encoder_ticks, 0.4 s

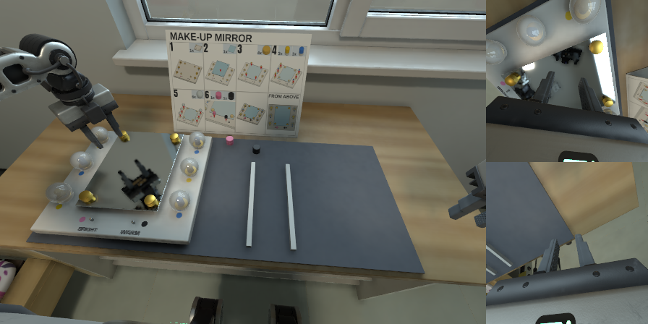R joints 96 94 -103 126 86 -85 50, 301 -384 156, 0 0 -100, -30 -95 0, 30. L joints 71 62 -77 86 -98 86 -102, 471 385 119, 0 0 -100, 83 -56 0, 44. Torso joints 402. Base. Head 5 52. Camera 115 6 508, 61 5 -79, 8 -100 0
3144,3120,877,3485,3023,1080,2612,30,2859,2758,1176,3023,932,3029,890,44,402,0,0,2048,2099,2639

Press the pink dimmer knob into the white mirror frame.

3144,3120,877,3485,3023,1081,2612,30,2885,2597,1164,2989,903,3057,810,44,402,0,0,2048,2099,2639
